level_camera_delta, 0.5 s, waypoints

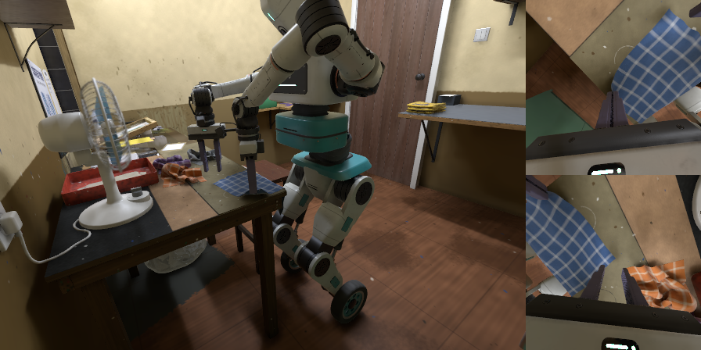R -210 324 889, 1 100 0, -100 1 9, 40. L -52 346 732, 1 100 -1, 0 1 100, 2. Base. Camera 1134, -2 38 93, 100 6 0

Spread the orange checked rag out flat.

R518535481499490500500 L500500500500500500501 B500500500
